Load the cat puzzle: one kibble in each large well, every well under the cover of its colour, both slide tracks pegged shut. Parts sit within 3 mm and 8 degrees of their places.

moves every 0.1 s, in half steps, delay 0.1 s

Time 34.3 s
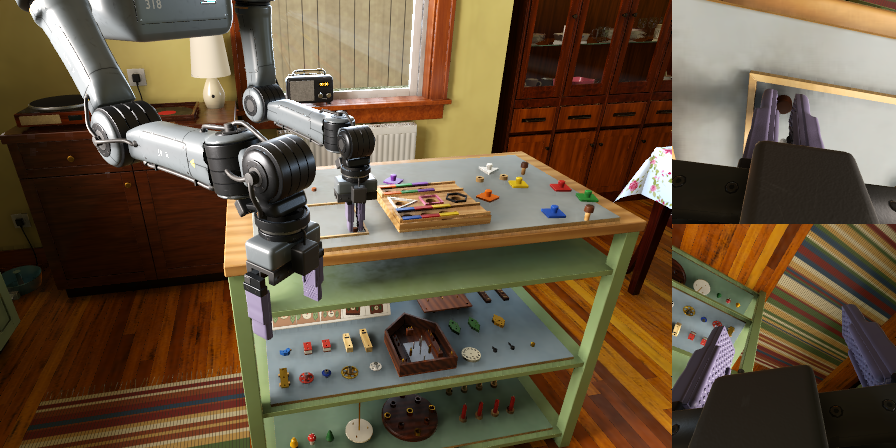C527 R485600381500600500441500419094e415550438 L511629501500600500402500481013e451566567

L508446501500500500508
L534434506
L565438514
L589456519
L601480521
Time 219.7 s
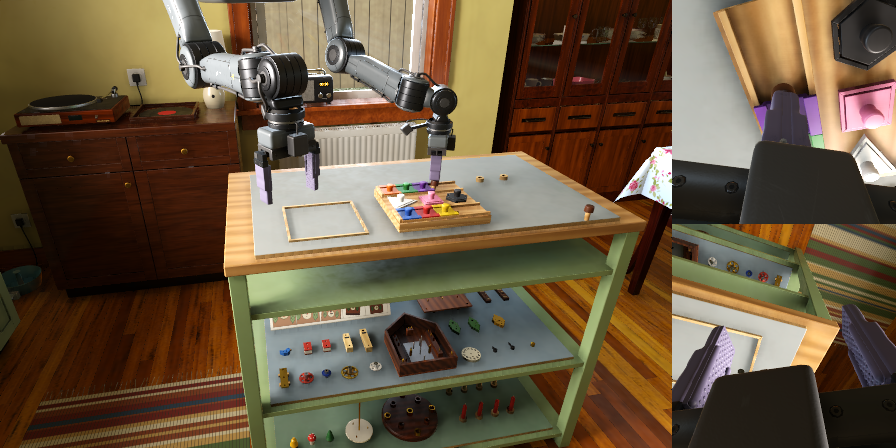C527 R479585452500600500423500436094e425535525 L569617552500600500479500402000e506541606

L499528504
L499530504
hold
hold
L499516504
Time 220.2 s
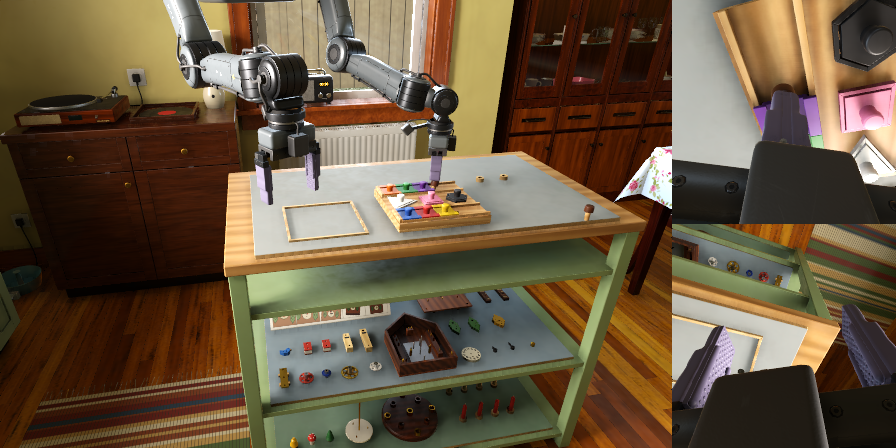C527 R479585453500600500423500436094e425535525 L569617552499600500479500402000e507540606

L499504504
L499510504
L499520502
L499530502
L499538502
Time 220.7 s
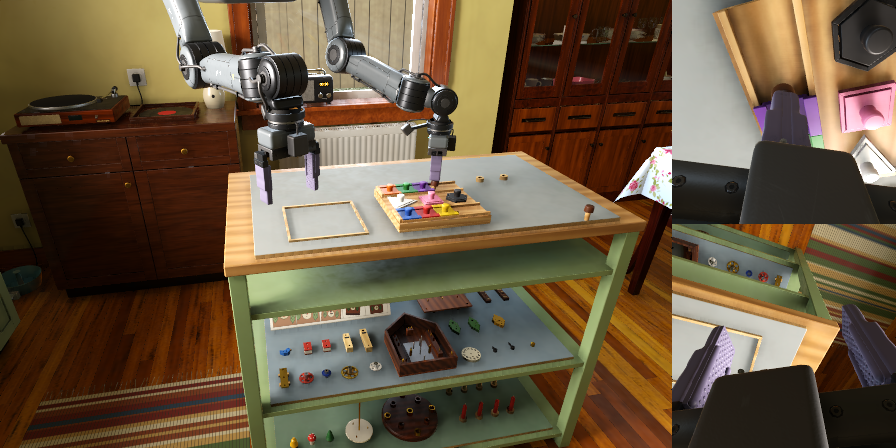C527 R479585453500600500423500436094e425535525 L569617552500600500479500402000e507541606

L499538504
L499538504501502498500
L496500499500500500510
L497500497498500499505
hold
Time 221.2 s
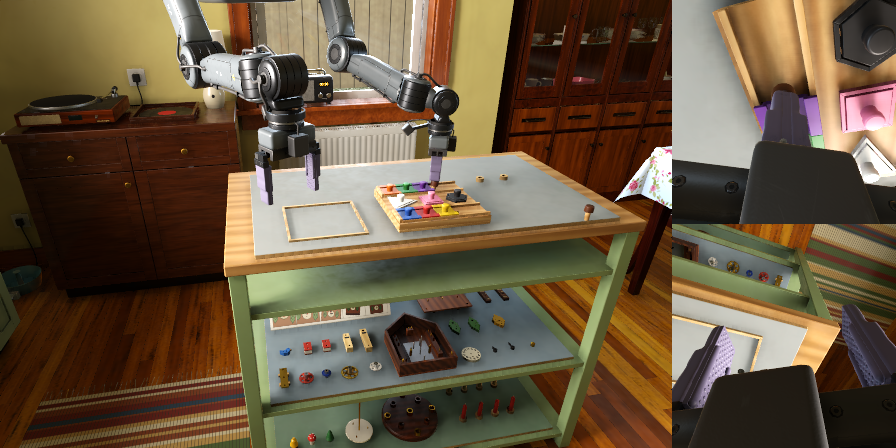C527 R479585452500600500423500436094e425535525 L568617552498600501479501402000e508540606

hold
hold
L502498505501500498500
L502496507501500496500
L502500505
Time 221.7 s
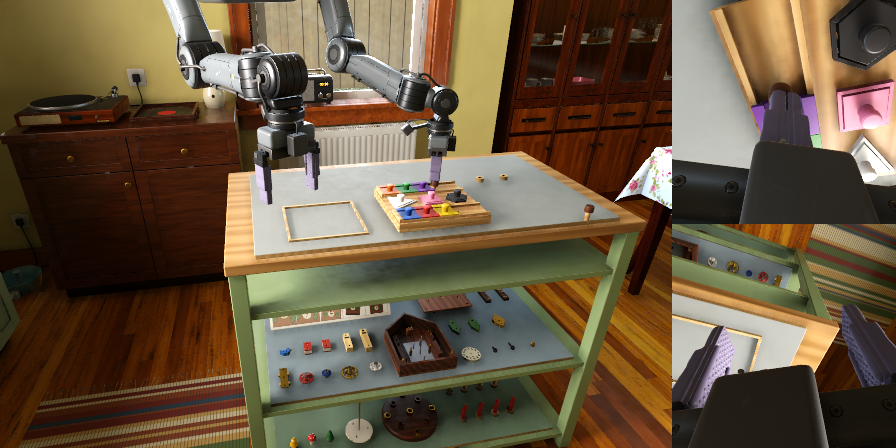C527 R479585452500600500423500436094e425535525 L568617552499600500479500402000e507540606

L502504501
L500508500
L497512501
L497518503
L494522504
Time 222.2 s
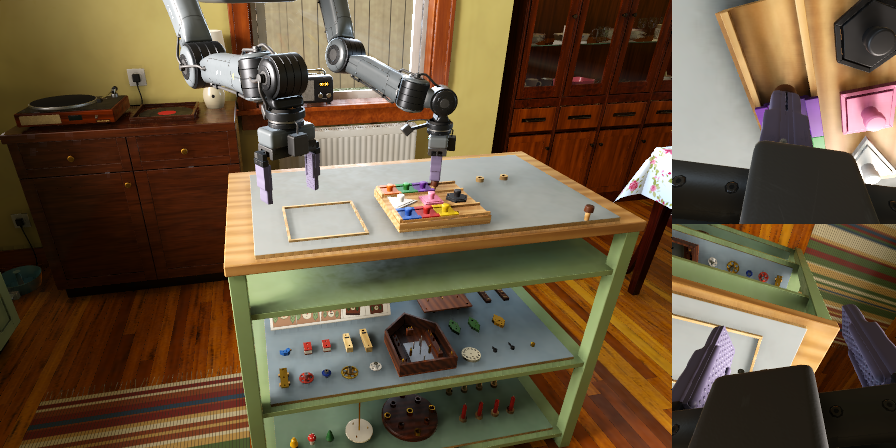C527 R479585452500600500423500436094e425535525 L569617553500600500479500402000e506541606

L493526506
L492528505
L492530505
hold
hold
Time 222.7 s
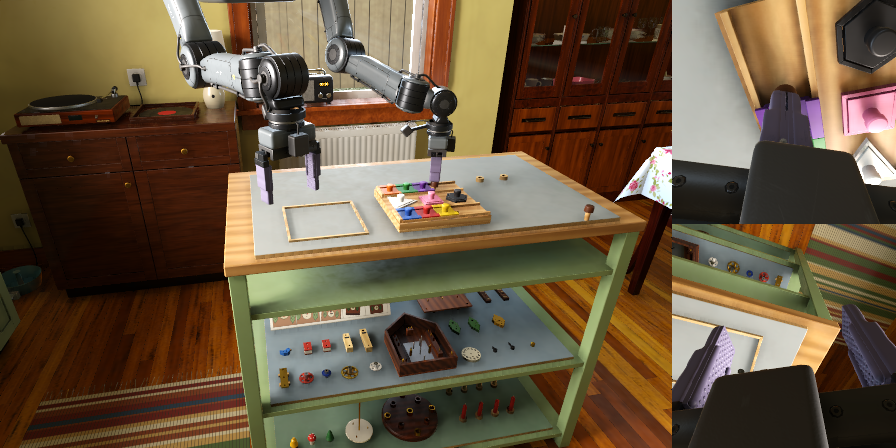C527 R479585453500600500423500436094e425535525 L569618553500600500480500402000e506541606

L496516505
L499500502
L501482503
L502464501
L501460498
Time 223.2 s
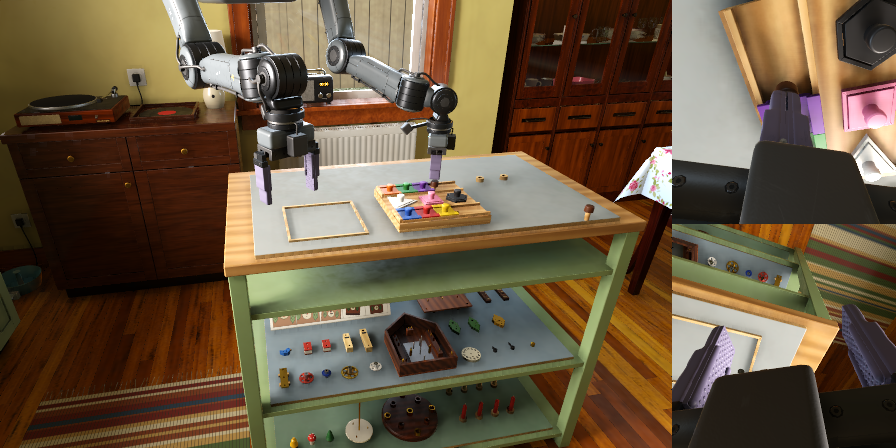C527 R479585452500600500423500436094e425535525 L569615553500600500479501402000e507541607

L499468497
L500484500
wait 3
L500500500
L499500502
hold
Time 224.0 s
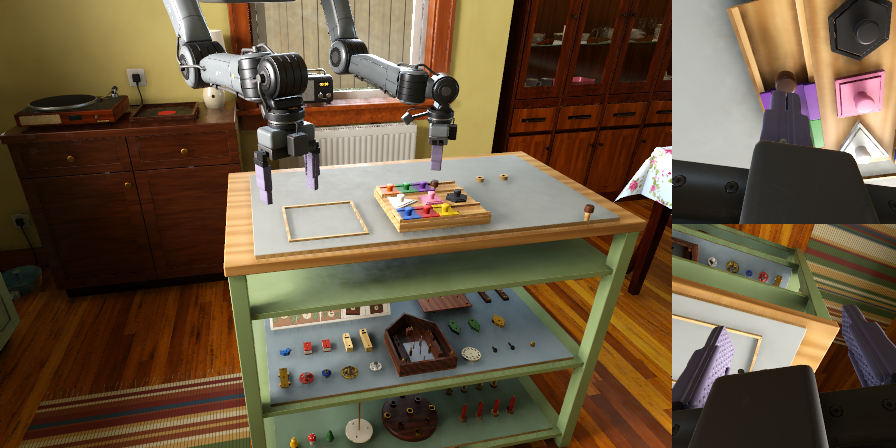C527 R479585452500600500423500436094e425535525 L569609553500600500479500402000e509542610

hold
hold
hold
B505499499
B516498497
B528496494
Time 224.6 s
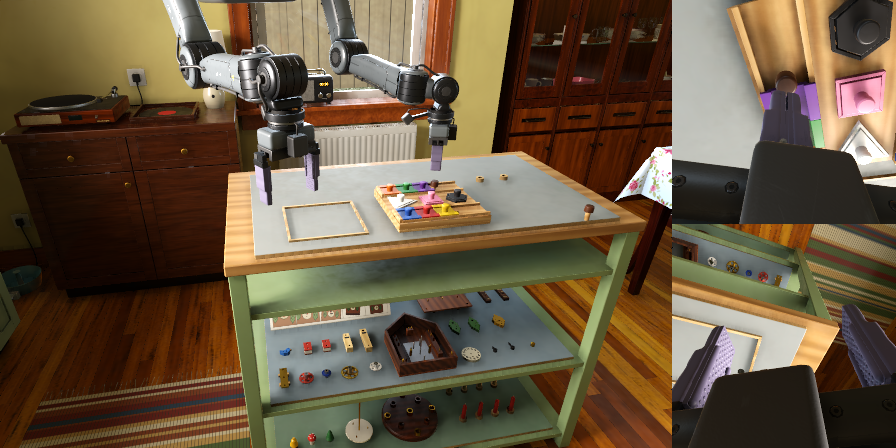C527 R479585452500600500423500437094e425535525 L569610552500600501479501402000e509542609

L504496495 B538495492
B546493490
B554492489
B560491488
B563491487
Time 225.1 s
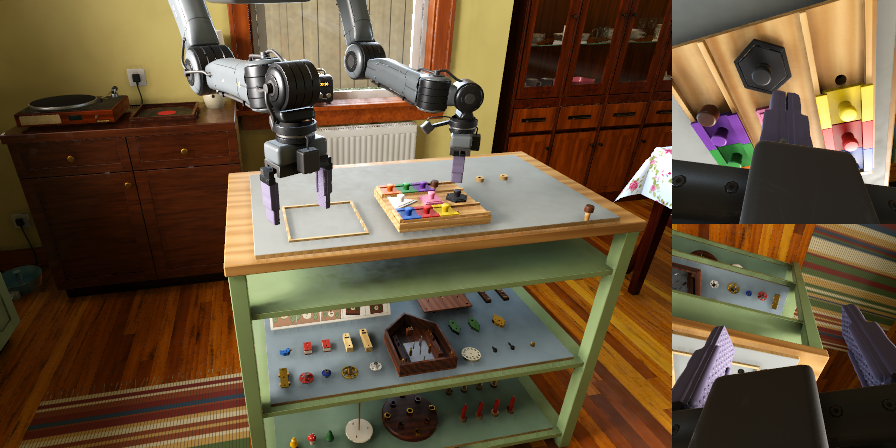C527 R486585429500600500420500439094e434535506 L579609526500600500476500403000e520542588

B564491486
B564491486
B563491486
B558491487
B551492489
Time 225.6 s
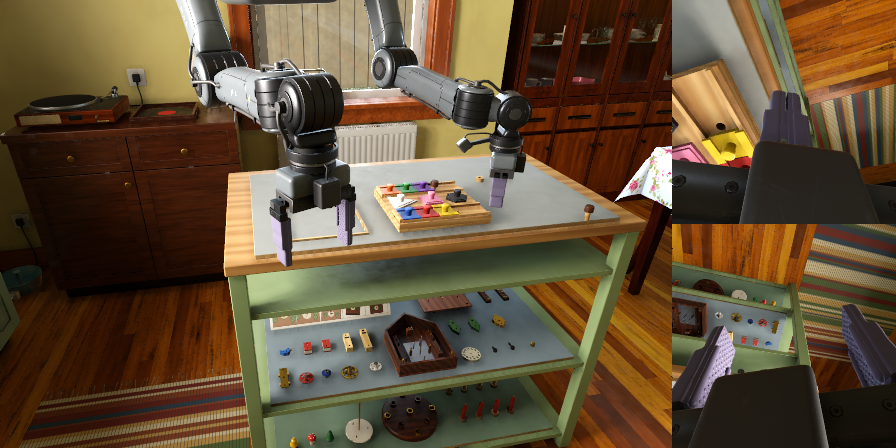C527 R494585396500600500417500444094e446535476 L593609488501600500471500404000e537542554

B544494491
B535495493
B524497495
B513498497
hold
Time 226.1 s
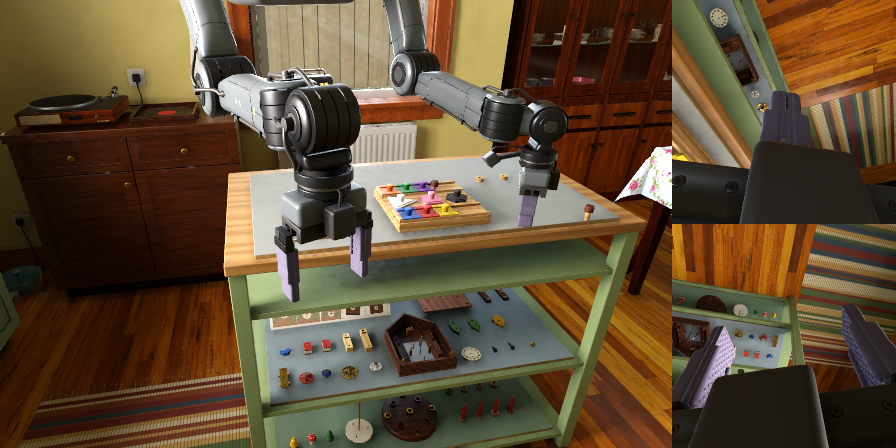C527 R498585377500600500416500446094e453535457 L599609467501600500468500405000e547542531

hold
hold
hold
L501500498
hold
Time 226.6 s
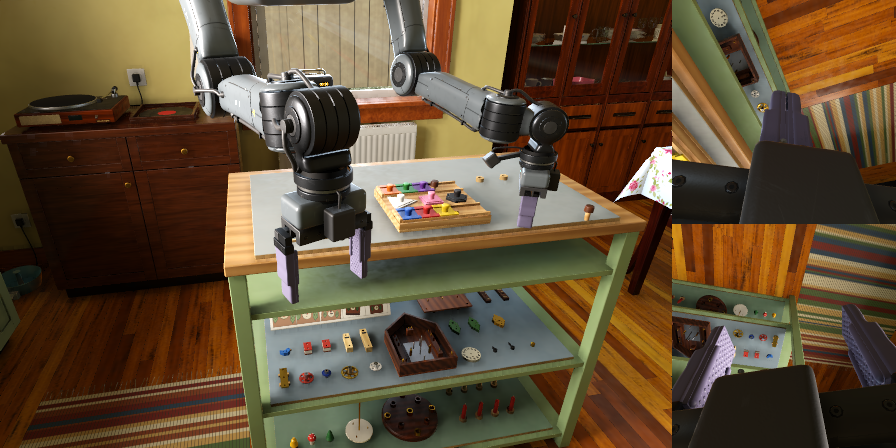C527 R498585377500600500416500446094e454535456 L599609466500600500468500405000e547542530

hold
L520500516500500500534
L541502533500498500500
L564502552500496500500
L574502560500496500500
L580502565500496500500
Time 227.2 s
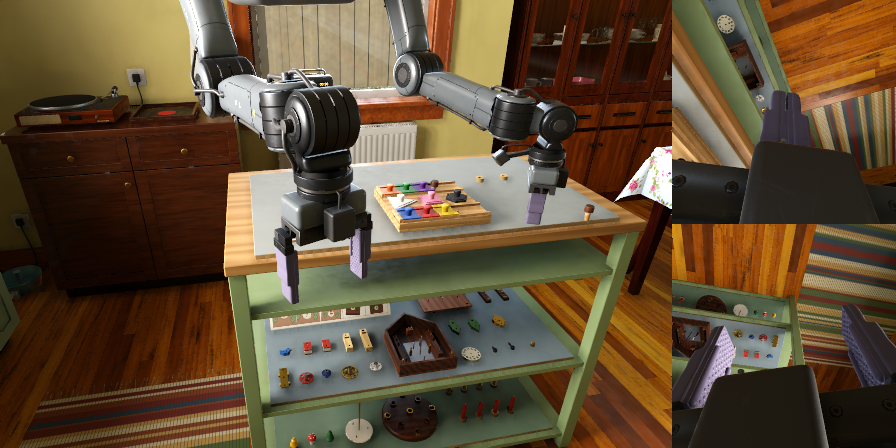C527 R498585377500600500416500446094e454535456 L608610473500600500469500405002e550542532

L582504565500496500500
L582502565500496500500
L582502565500496500500
L582502565500496500500
L581502563500496500500
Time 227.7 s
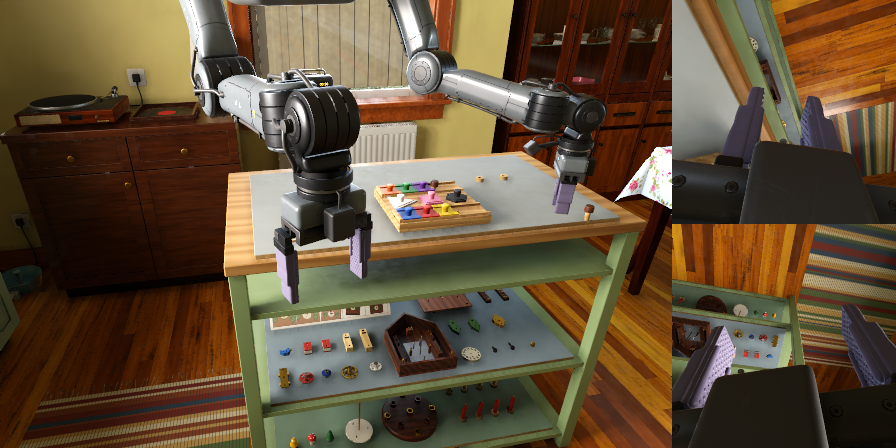C527 R498585377500600500416500446094e454535456 L630610491500600500473500404034e559541536

L582504565501496498500
L580504565501496498500
L577508563500496500500
L572514557500496500500
L553520541
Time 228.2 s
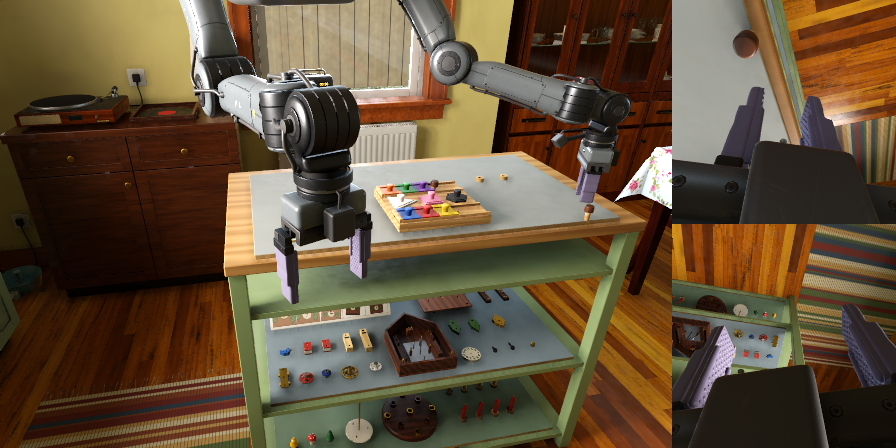C527 R498585377500600500416500446094e454535456 L652612508500600500477500403034e572536538

L530522522500498500500
L512516509
hold
hold
hold
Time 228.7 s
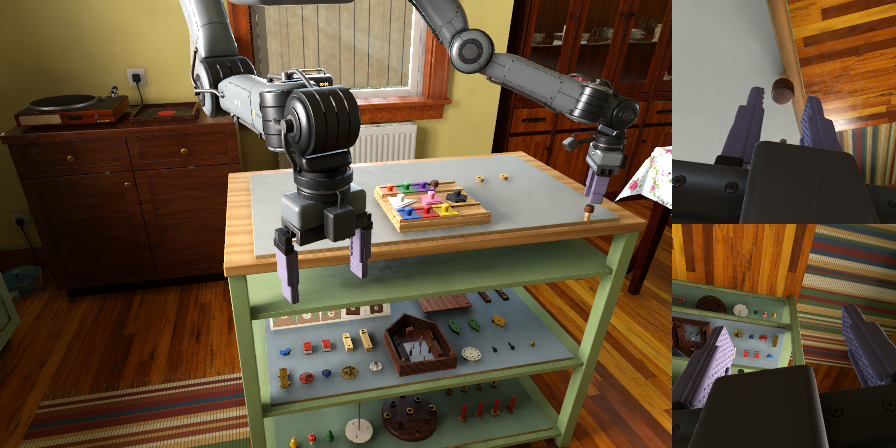C527 R498585377500600500416500446094e454535456 L660616515499600500478500402034e581531538

hold
hold
L499518502
L499534502499500497500
L499534502
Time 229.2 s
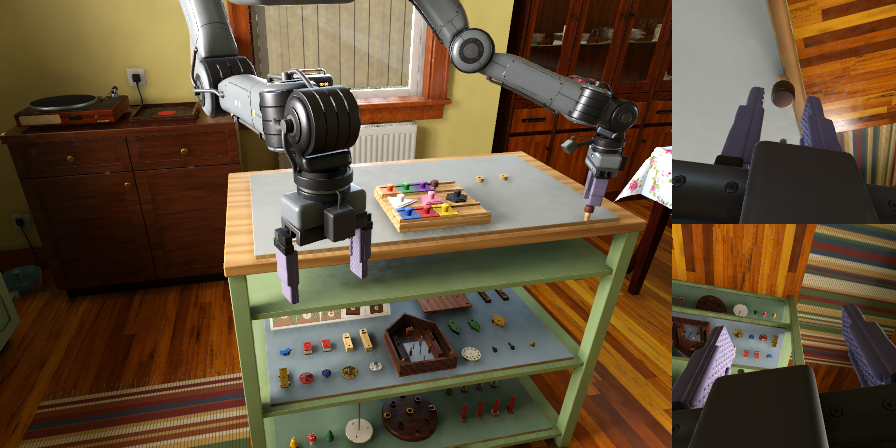C527 R498585377500600500416500446094e454535456 L660619515500600500478500402034e581531538

L498526499
L501512498
L500504500
hold
L500500500500500500484
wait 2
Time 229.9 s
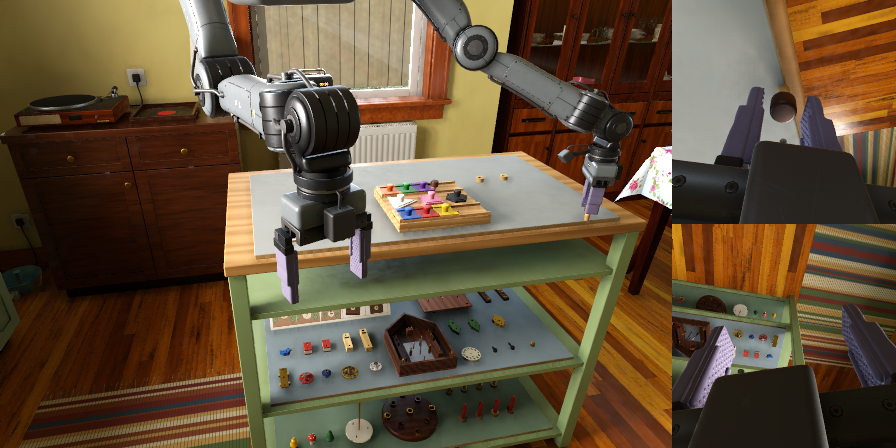C527 R498585377500600500416500446094e454535456 L660623515501600500478500402034e583529537

hold
hold
hold
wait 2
L499476502
L495448502
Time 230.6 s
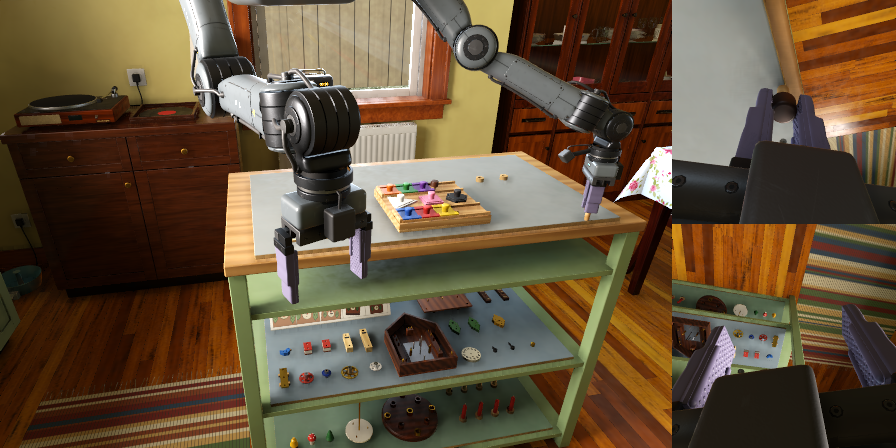C527 R498585377500600500416500446094e454535456 L660623515501600500478500402020e583529537

L476430502502500501500
L453424499
L424442497
L403466497499500502500
L390488497
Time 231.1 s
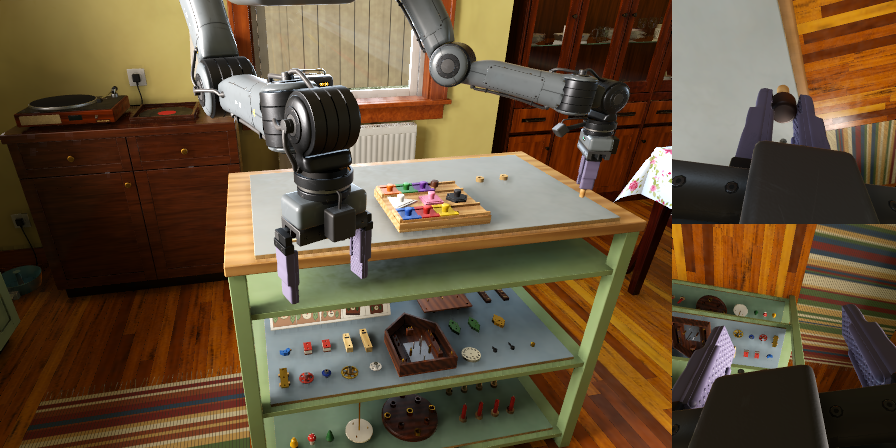C527 R498585377500600500416500446094e454535456 L651606515501600500478501402020e569540544

L392498498
L393502500
L391502500
L391502500
L393502500e453508561
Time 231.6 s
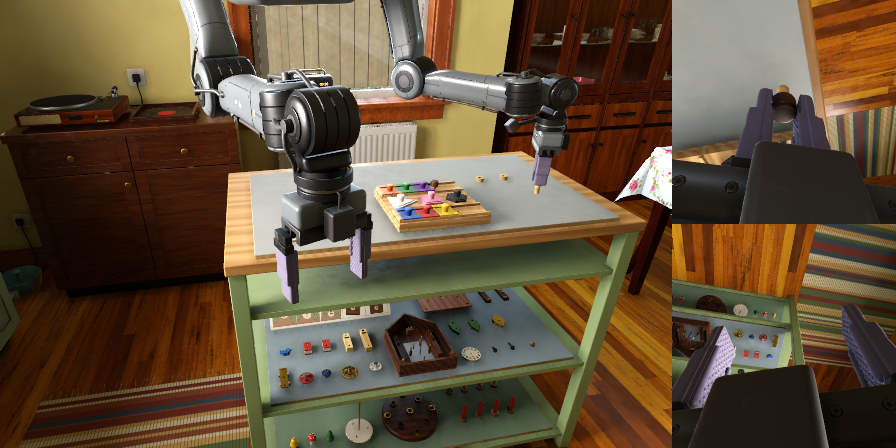C527 R498585377500600500416500446094e454535456 L622604514501600500479500402020e549549560

L395502501
L396500499
L396502499
L397508500
L408522500
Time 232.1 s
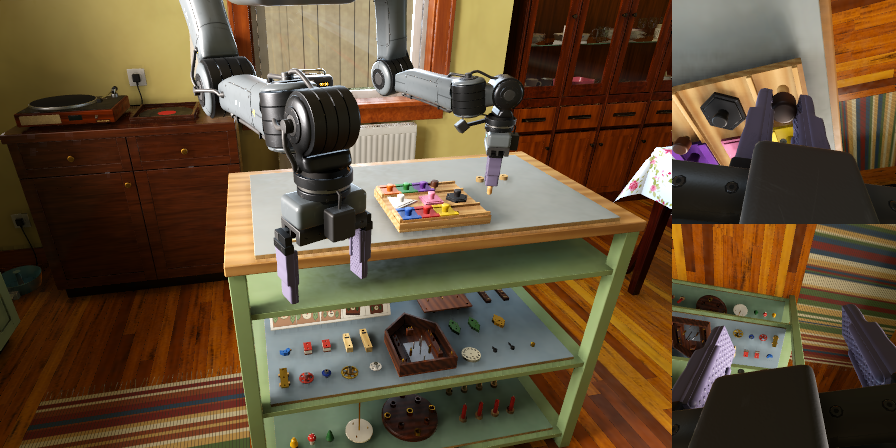C527 R498585377500600500416500446094e454535456 L592605514501600500479500402020e538549577

L423536499
L456542498
L485540499
L500524500
hold
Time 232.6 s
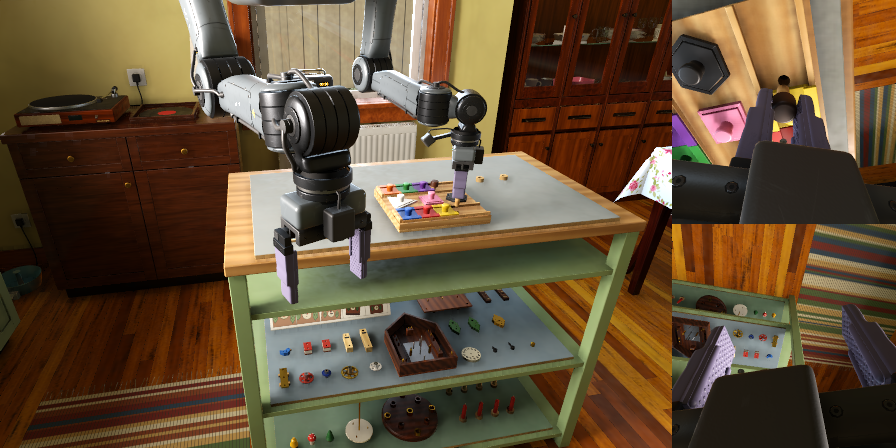C527 R498585377500600500416500446094e454535456 L576614514500600500479500402020e524549578

hold
hold
L498504499
L498510499
L500514500
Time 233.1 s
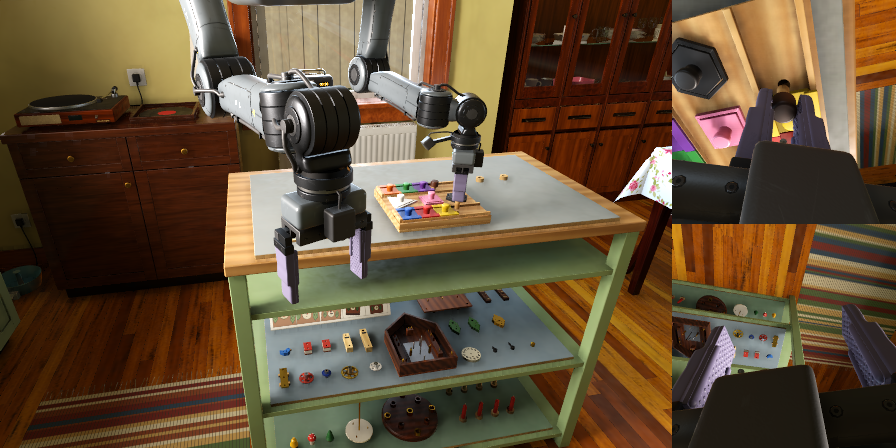C527 R498585377500600500416500446094e454535456 L576615514500600500479500402020e522549577

L500512500
L500506500
hold
L500500500500500500490
L500500500
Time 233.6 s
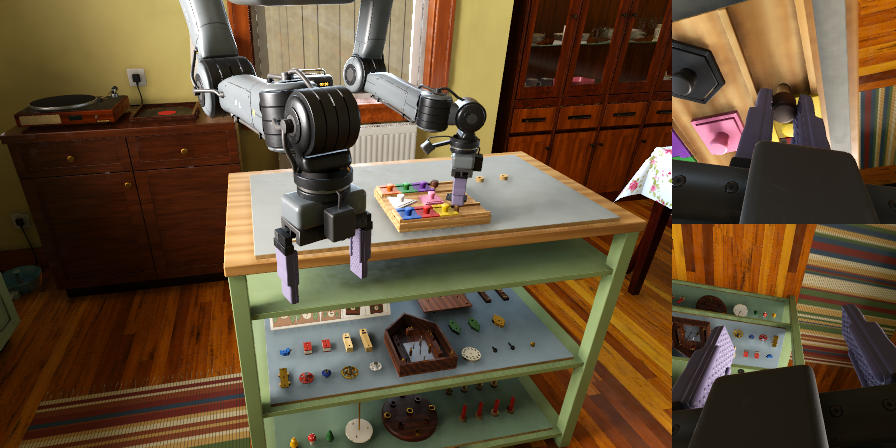C527 R498585377500600500416500446094e454535456 L576617514500600500478500402020e519549574

hold
hold
hold
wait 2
L500506500
L500512500
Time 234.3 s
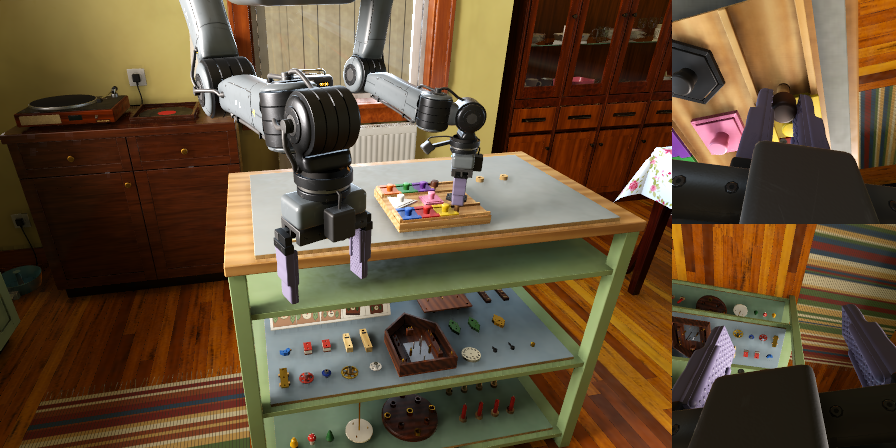C527 R498585377500600500416500446094e454535456 L576617514500600500478500402020e519549574

L499518502
L496522505
L495522507
L493522508
L493518508
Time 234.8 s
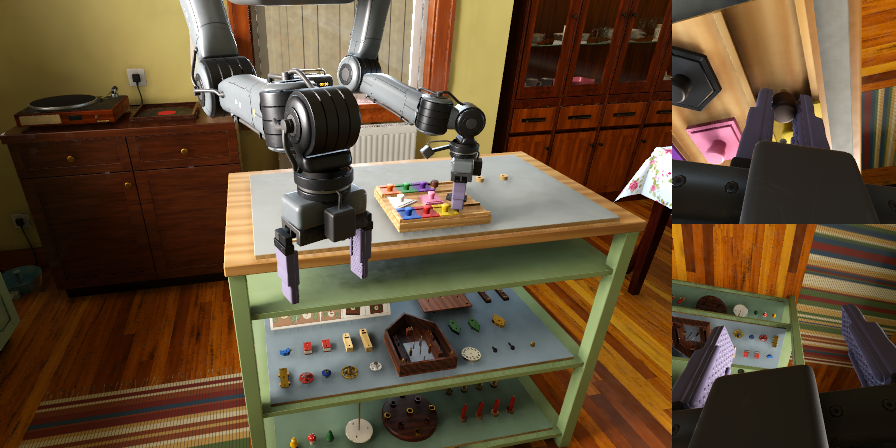C527 R498585377500600500416500446094e454535456 L576620514500600499478500402020e515548571

hold
hold
L496508505
L499502502502500501510
L500500500
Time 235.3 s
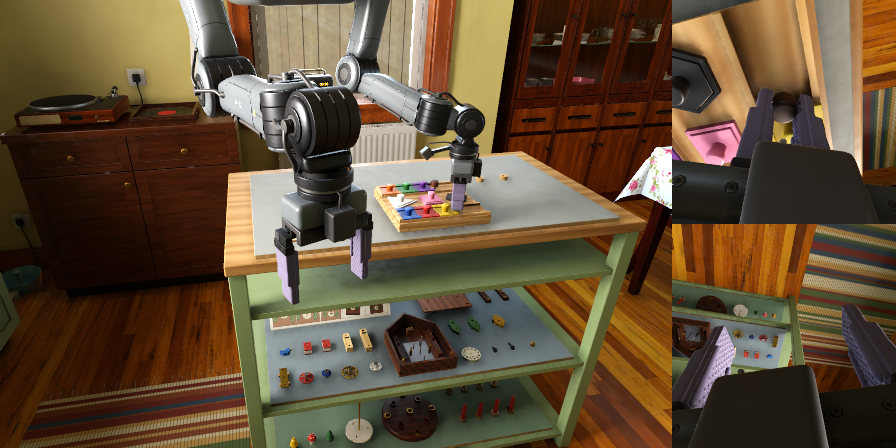C527 R498585377500600500416500446094e454535456 L576621514501600499478500402020e514548570

hold
hold
hold
hold
L500496500
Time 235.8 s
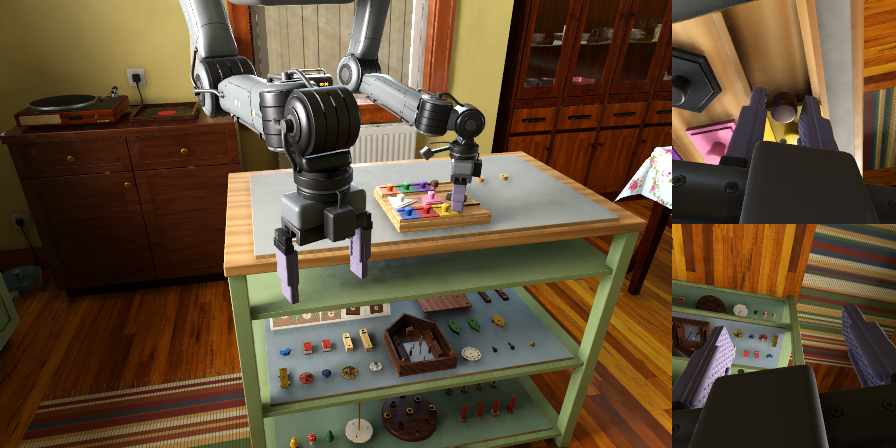C527 R498585377500600500416500446094e454535456 L576621514500600500478500402030e515548571

L500482500
L502462501500500500520
L502440501
L502424501
L500422500e611488563
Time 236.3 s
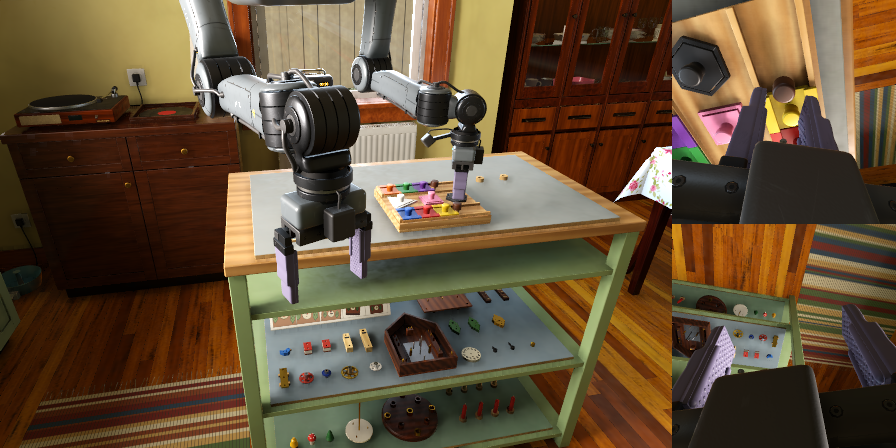C527 R498585377500600500416500446094e454535456 L576611514501600500478500402030e525549579

L498428499e598484546
L498446499e568486530
L498464499
L498482499
hold
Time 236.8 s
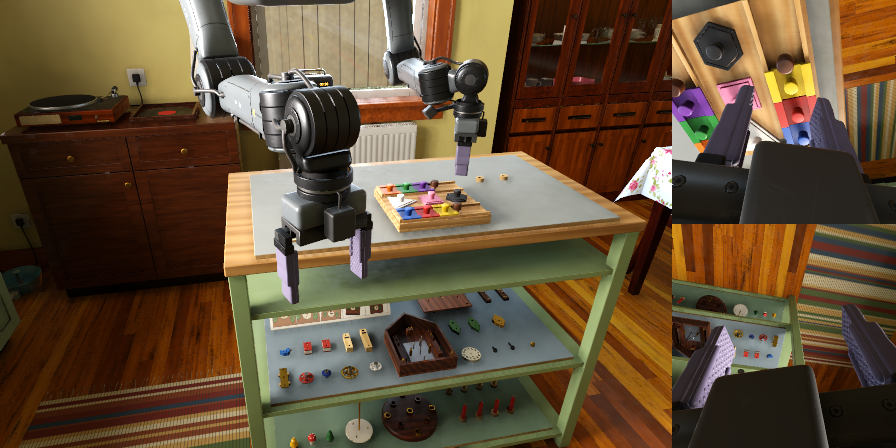C527 R498585377500600500416500446094e454535456 L576596515501600500478500402050e547545591

hold
hold
hold
hold
hold
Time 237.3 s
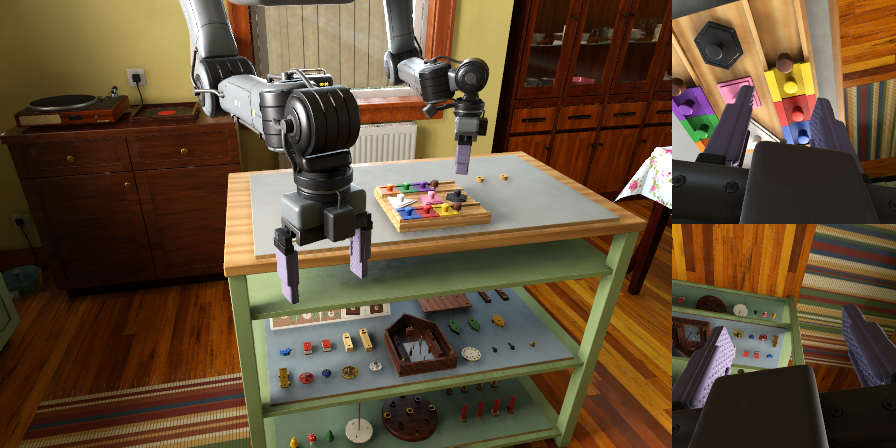C527 R498585377500600500416500446094e454535456 L576596515500600500478500402050e547545591

hold
hold
hold
hold
hold
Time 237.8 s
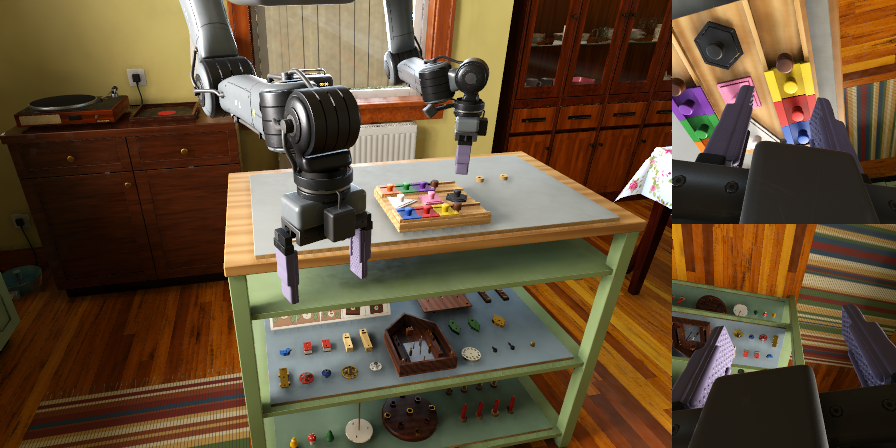C527 R498585377500600500416500446094e454535456 L576596515500600500478500402050e547545591

done
